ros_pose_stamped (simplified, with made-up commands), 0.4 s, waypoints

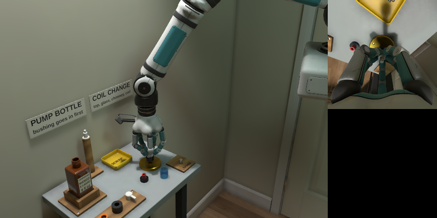R 606 222 58, 1 0 -100, -59 -80 0, 18, tips 0 -16 146, 14 -4 146, 9 13 146, -12 16 145, -18 -6 145. Camera 169 1004 641, 39 -82 -43, -91 -42 -3
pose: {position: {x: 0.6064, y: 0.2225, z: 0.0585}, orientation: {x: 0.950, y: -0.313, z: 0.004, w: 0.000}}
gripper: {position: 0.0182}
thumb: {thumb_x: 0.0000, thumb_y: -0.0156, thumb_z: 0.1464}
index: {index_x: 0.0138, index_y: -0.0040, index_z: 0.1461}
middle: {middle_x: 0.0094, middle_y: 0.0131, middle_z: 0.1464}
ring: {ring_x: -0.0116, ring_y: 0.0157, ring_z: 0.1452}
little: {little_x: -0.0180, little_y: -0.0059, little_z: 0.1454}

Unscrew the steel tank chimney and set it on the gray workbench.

pose: {position: {x: 0.6055, y: 0.2236, z: 0.0592}, orientation: {x: 0.994, y: 0.109, z: 0.003, w: 0.000}}
gripper: {position: 0.0023}
thumb: {thumb_x: 0.0000, thumb_y: -0.0070, thumb_z: 0.1415}
index: {index_x: 0.0025, index_y: -0.0011, index_z: 0.1393}
middle: {middle_x: 0.0023, middle_y: 0.0020, middle_z: 0.1393}
ring: {ring_x: -0.0061, ring_y: 0.0078, ring_z: 0.1404}
little: {little_x: -0.0087, little_y: -0.0030, little_z: 0.1406}
